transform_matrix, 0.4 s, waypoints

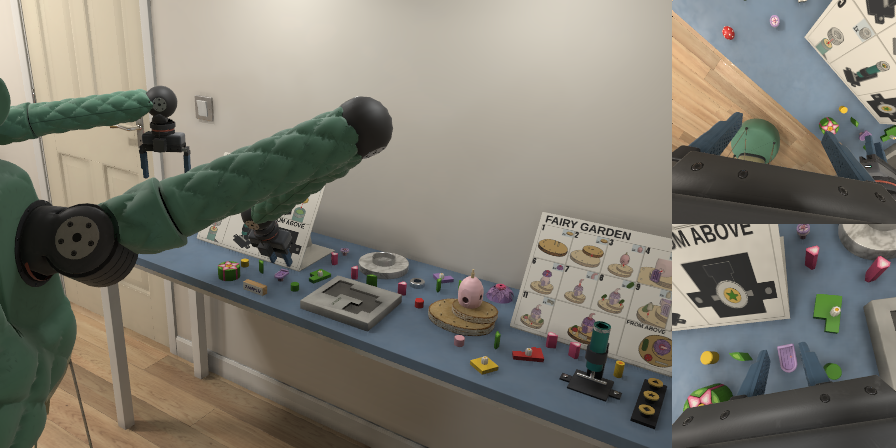R 672 -490 64, 49 -20 -85, -38 -93 0, 41. L 762 -147 272, 0 0 -100, 0 -100 0, 110. Base. Camera -906 -749 795, 93 6 -36, 7 -100 2
right matrix: 0.785 -0.378 0.491 0.672 -0.322 -0.926 -0.199 -0.490 0.530 -0.002 -0.848 0.064; gripper: 0.041
left matrix: 1.000 0.000 -0.002 0.762 0.000 -1.000 0.002 -0.147 -0.002 -0.002 -1.000 0.272; gripper: 0.110
base: 0.000 0.000 0.000

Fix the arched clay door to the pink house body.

right matrix: 0.776 -0.394 0.492 0.671 -0.333 -0.919 -0.211 -0.491 0.536 -0.001 -0.844 0.030
left matrix: 1.000 0.000 -0.001 0.763 0.000 -1.000 0.003 -0.146 -0.001 -0.003 -1.000 0.272
